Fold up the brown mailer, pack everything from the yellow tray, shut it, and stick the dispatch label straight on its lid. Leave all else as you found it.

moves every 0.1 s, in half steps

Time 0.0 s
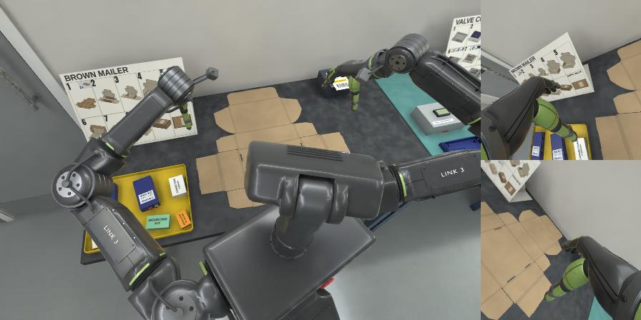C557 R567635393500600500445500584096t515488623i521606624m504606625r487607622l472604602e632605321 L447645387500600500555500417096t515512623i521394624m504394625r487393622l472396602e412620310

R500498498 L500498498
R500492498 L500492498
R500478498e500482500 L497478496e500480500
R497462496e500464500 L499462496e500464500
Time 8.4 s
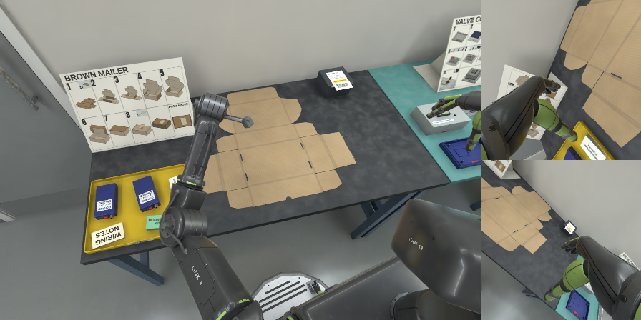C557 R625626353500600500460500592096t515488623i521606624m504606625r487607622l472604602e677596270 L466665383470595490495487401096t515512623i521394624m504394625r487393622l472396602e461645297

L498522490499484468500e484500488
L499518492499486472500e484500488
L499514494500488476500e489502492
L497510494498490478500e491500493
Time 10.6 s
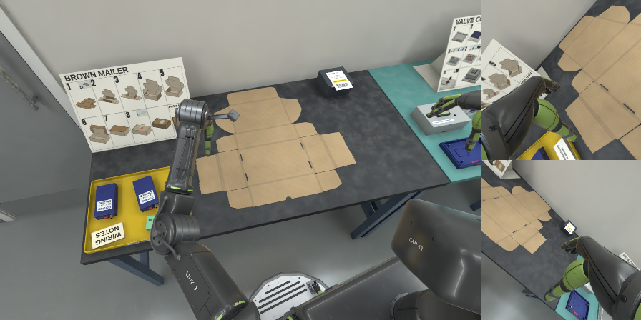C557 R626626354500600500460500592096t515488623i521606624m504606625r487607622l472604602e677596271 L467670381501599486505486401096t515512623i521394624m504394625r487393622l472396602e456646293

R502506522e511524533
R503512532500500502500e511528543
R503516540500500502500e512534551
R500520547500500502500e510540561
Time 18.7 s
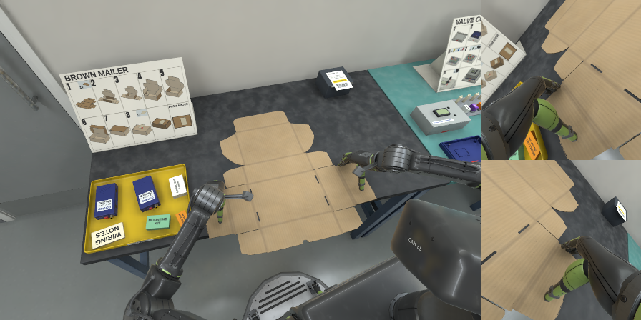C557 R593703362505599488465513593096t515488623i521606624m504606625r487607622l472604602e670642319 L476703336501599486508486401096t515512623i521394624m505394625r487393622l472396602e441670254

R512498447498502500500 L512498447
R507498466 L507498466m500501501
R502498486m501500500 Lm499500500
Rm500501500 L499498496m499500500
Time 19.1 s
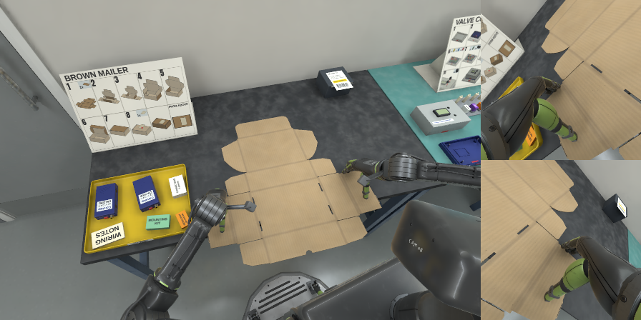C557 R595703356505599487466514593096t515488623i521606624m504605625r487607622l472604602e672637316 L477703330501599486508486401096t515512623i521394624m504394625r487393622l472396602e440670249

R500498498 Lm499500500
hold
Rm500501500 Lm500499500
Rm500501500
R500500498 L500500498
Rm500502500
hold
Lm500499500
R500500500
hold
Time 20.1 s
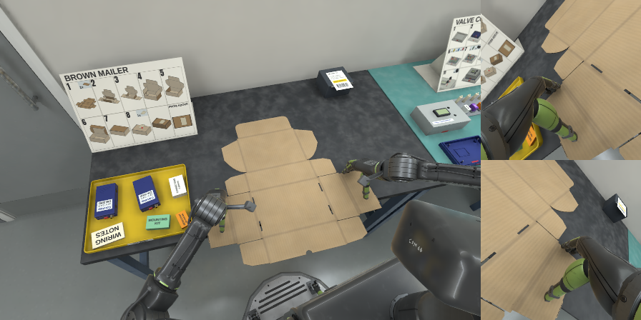C557 R595703356505599487466514593096t515488623i521606624m504606625r487607622l472604602e672637316 L477703330501599486508486401096t515512623i521394624m504394625r487393622l472396602e440670249

R500478500m500502500 L501482496500502500500t500489501i500512501m500511500r500512500l500509505
R498438502500498500500 L506450489500508500500m500512500
R491418518503496506500 L516442471500522500500t500493501i500506500m500497500r500511500l501509504
R480426540508494511500m500499500 L530466446498540500500t500495500i500503500m500491500l501503501
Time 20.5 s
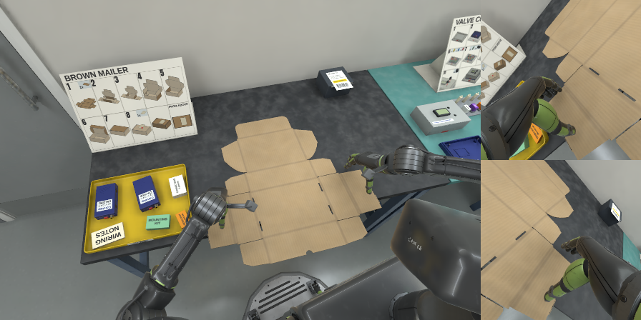C557 R594693358504599488465512593096t515488623i521606624m504607625r487607622l472604602e673634316 L479695327500599486500486401084t515502624i521405625m504402626r488405622l472405607e438667249

R470440562511490516500 L541490430496552499500t500490501i500505501m500505500l500501501
R463450573513488520500 L545500428496556499500t500497500i500503500m500505500
R464456579513488520500 L543500428498556500500m500510500
R463458581513488520500e480526526 L545500428498558498500t500486500i500507500m500501500
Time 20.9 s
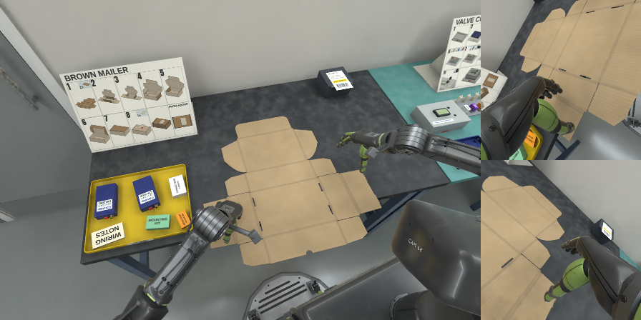C557 R588683371493600496458501591096t515488623i521606624m504607625r487607622l472604602e670638320 L487694314494599485466484407076t515496625i521409626m504403626r488407622l472407608e435664242

R470466562511492516500 L542510432498552498500t500501500i500499500m500503500
R484482529508496509500 L533526444498542498500m500503500
L522528460498528498500
L511514480500514500500
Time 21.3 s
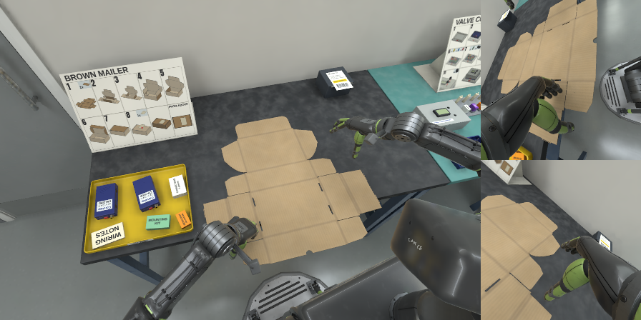C557 R582678382484599501453491588096t515488623i521606624m504607625r487607622l472604602e668640323 L495699301489599487435483426074t515497625i521408626m504408626r488407622l472408608e434664236

L503502493500504500500
hold
L498498500
Rt505503501i500502499
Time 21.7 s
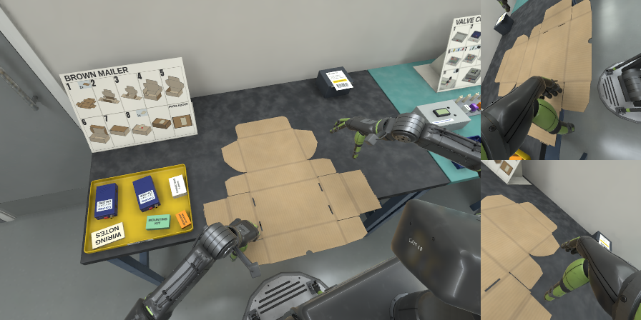C557 R583678382484599502453491588096t515488623i521606624m504607625r487607622l472604602e668640322 L496699301489598487434483427075t515498625i521408626m504408626r488407622l472408608e434664236

Rt534524502i501509496m500508499r500503499
Rt556554489i503525486m500520496r499512496l498504497
Rt551579469i505535476m500538484r497524488l494507495
Rt513586454i505527477m500535480r496527484l491513489
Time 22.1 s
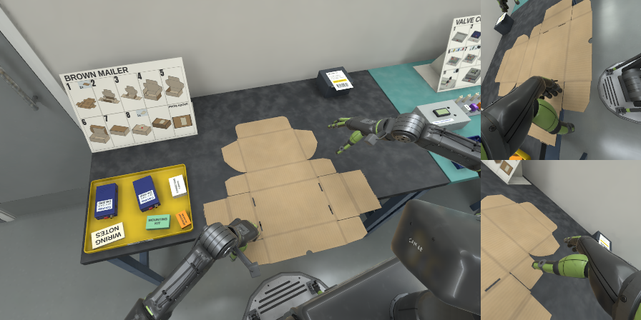C557 R583678382484599502453491588075t574539612i524629611m504630620r486620617l470606601e668640322 L495699301489598487434483427075t515498625i521408626m504408626r488407622l472408608e434664236

Rt485562463i503514486m500518488l491515486
Rt479532481m500509491r498510492l494511489
Rt490510494i500503497m500503496r499504496
Rt497501501i499484509m501493505r500498501l499501498
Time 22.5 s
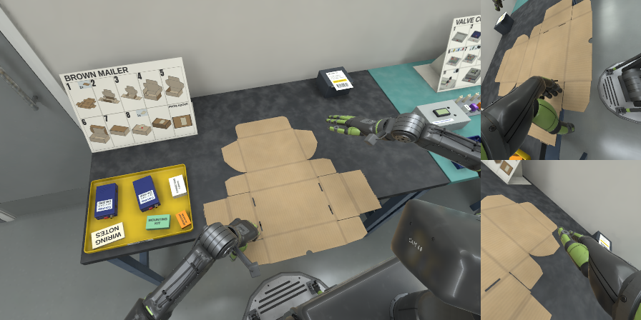C557 R583678382484599502453491588031t560601576i527641600m504652604r483640603l462618591e668640322 L495699301489598487434483427075t515498625i521408626m504408626r488407622l472408608e434664236

Rt502498502i497459513m501467516r501480510l501493504
Rt502497502i497449505m501447511r503457511l504475508
Rt502497502i498462495m500451500r503449500l506459502
Rt503498500m500470494r502462492l505463494
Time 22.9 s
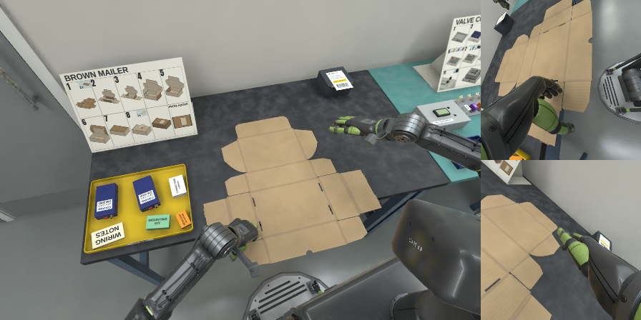C557 R583678382484599502453491588000t561598579i523588609m505598617r486596613l466590600e668640322 L495699301489598487434483427075t515498625i521408626m504408626r488407622l472408608e434664236

Rt503498500i500493496
Rt502498501i500497498m500494497
Rl500498498
R484500515500500502500l500499499
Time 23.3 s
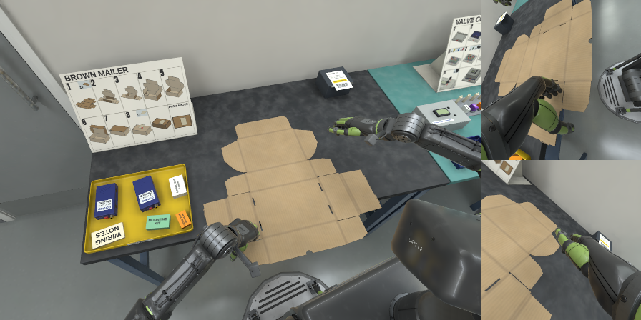C557 R583678382484599502453491588000t564596580i523581605m505585612r487578606l469569592e668640322 L495699301489598487434483427075t515498625i521408626m504408626r488407622l472408608e434664236

R457502546503500506500
R434504570505498507500
R428504577505498507500
R428502577505498507500
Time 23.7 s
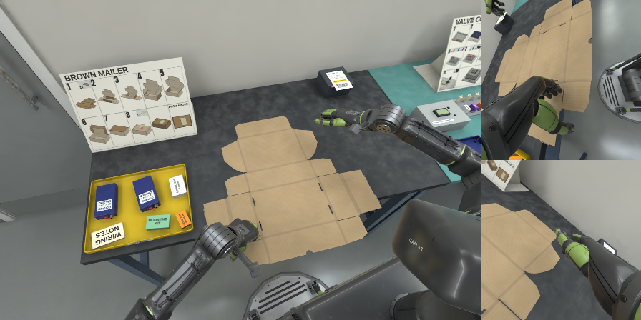C557 R571679395479598504453487587000t564596580i523581605m505584611r487578606l468569591e655652332 L495699301489598487434483427075t515498625i521408626m504408626r488407622l472408608e434664236

R429502575508498509500
R431502574508500509500 L502502498
R431502576508500509500 L502512500
R429502576508500509500 L500516500500500502500
